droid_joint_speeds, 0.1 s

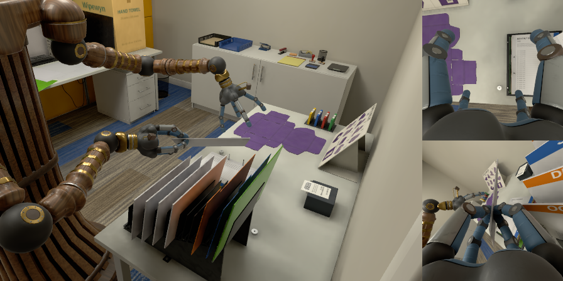R joints 23 64 -112 126 -27 -67 -85, 583 227 295, 76 65 -11, -15 1 -99, 3, tips 0 -11 177, 12 1 177, 2 11 177, -10 -1 177. L joints 85 67 -80 101 62 -72 133, 721 608 238, 54 0 -84, 44 -86 28, 195, tips 0 110 179, 110 0 179, 0 -110 179, -110 0 179. Torso joints 349. Base. Camera 988 -654 896, -27 81 -53, 93 35 6

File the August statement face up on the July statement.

[-0.48, -0.63, 0.20, -0.60, -0.58, -0.37, 0.38, 1.00, 0.000, 0.000, 0.000, 0.000, 0.000, 0.000, 0.000, 0.000, 0.000, 0.000, 0.000, 0.000, 0.00, 0.00, 0.00, 0.00, 0.00, 0.00, 0.00, 0.00, 0.000, 0.000, 0.000, 0.000, 0.000, 0.000, 0.000, 0.000, 0.000, 0.000, 0.000, 0.000, 0.000, 0.000, 0.000, 0.00]
